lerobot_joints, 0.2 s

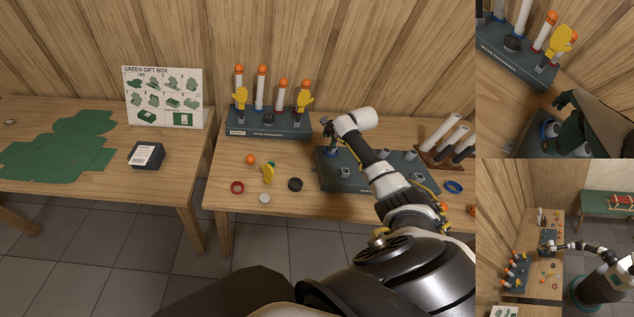R joints 14 53 73 38 -57 21, 461 -644 135, 1 0 -100, 86 -51 1, 66, tips 15 6 124, 24 88 125, 7 87 125, -10 40 65, -22 39 59. Torso joints 420. Base. Head -25 48. Camera 64 -41 721, 60 -28 -75, -42 -91 0
{"j1.pos": 13.7, "j2.pos": 52.7, "j3.pos": 72.7, "j4.pos": 38.1, "j5.pos": -56.8, "j6.pos": 20.6, "grip.pos": 69, "thumb_x.pos": 14.9, "thumb_y.pos": 6.3, "thumb_z.pos": 124.2, "index_x.pos": 23.8, "index_y.pos": 87.8, "index_z.pos": 125.4, "middle_x.pos": 6.6, "middle_y.pos": 87.4, "middle_z.pos": 125.1, "ring_x.pos": -10.1, "ring_y.pos": 39.6, "ring_z.pos": 64.7, "little_x.pos": -21.9, "little_y.pos": 39.3, "little_z.pos": 58.8, "t1.pos": 419.9, "forward.pos": 0.0, "left.pos": 0.0, "turn_left.pos": 0.0, "pan.pos": -24.9, "tilt.pos": 48.1}

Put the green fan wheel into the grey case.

{"j1.pos": 12.9, "j2.pos": 46.0, "j3.pos": 78.9, "j4.pos": 28.4, "j5.pos": -59.4, "j6.pos": 26.7, "grip.pos": 69, "thumb_x.pos": 14.9, "thumb_y.pos": 6.6, "thumb_z.pos": 124.2, "index_x.pos": 23.8, "index_y.pos": 88.2, "index_z.pos": 125.4, "middle_x.pos": 6.5, "middle_y.pos": 87.7, "middle_z.pos": 125.2, "ring_x.pos": -10.1, "ring_y.pos": 40.6, "ring_z.pos": 65.7, "little_x.pos": -21.6, "little_y.pos": 39.2, "little_z.pos": 59.2, "t1.pos": 419.9, "forward.pos": 0.0, "left.pos": 0.0, "turn_left.pos": 0.0, "pan.pos": -24.9, "tilt.pos": 48.1}
